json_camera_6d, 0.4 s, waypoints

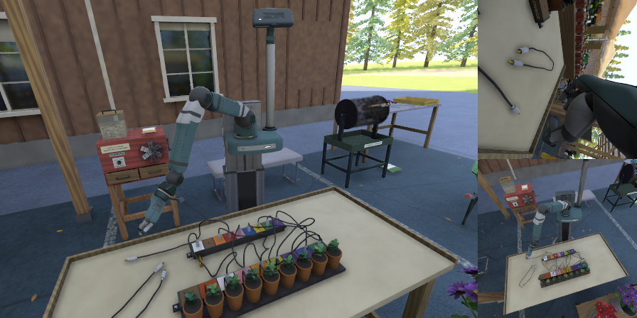R -385 275 911, -68 71 20, 10 36 -93, 26, tips 16 18 107, 16 76 108, 6 43 74. Base. Camera 712, -5 -93 -37
{"arm": {"position": [-0.385, 0.275, 0.911], "rotation": [0.726, 0.610, 0.318, 0.102, 0.361, -0.927], "gripper": 0.026, "thumb": [0.016, 0.018, 0.107], "index": [0.016, 0.076, 0.108], "middle": [0.006, 0.043, 0.074]}, "base": [0.000, 0.000, 0.000]}

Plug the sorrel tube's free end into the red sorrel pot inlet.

{"arm": {"position": [-0.454, 0.386, 0.935], "rotation": [0.756, 0.600, 0.262, 0.024, 0.374, -0.927], "gripper": 0.027, "thumb": [0.016, 0.018, 0.107], "index": [0.016, 0.076, 0.108], "middle": [0.006, 0.043, 0.074]}, "base": [0.000, 0.000, 0.000]}
